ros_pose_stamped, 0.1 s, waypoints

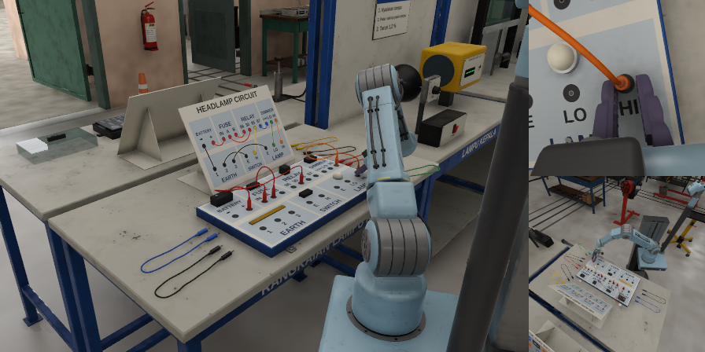R 172 -614 21, 60 -31 -74, -48 -88 -3, 18. Base. Camera 112 801 666, 24 -87 -43, -96 -27 0
pose: {position: {x: 0.1723, y: -0.6137, z: 0.0212}, orientation: {x: 0.902, y: -0.237, z: 0.351, w: 0.077}}
gripper: {position: 0.0176}
base: {forward: 0.0000, left: 0.0000, turn_left: 0.000}

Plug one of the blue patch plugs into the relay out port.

pose: {position: {x: 0.1678, y: -0.6087, z: 0.0322}, orientation: {x: 0.905, y: -0.235, z: 0.346, w: 0.078}}
base: {forward: -0.0001, left: 0.0003, turn_left: -0.001}
